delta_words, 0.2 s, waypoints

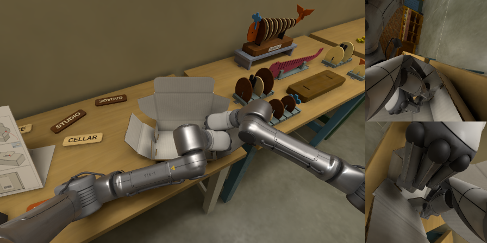R 124 584 491, -1 87 49, -100 -2 2, 0, tips 19 44 122, 19 58 123, 7 48 68, -11 46 61. L 124 572 406, 0 83 56, -100 2 -3, 0, tips 18 -40 122, 20 -58 123, 7 -49 68, -11 -46 60. Base. Head 0 47. Camera 635, 0 73 68, 100 0 0

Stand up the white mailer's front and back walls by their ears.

R right 1 down 6 near 2 tipaway 4t503526486i506474481r500499500 L up 4 near 21 tipnear 6 open 4t499506500i499492500m500500502r500501502 B500500500 E501500
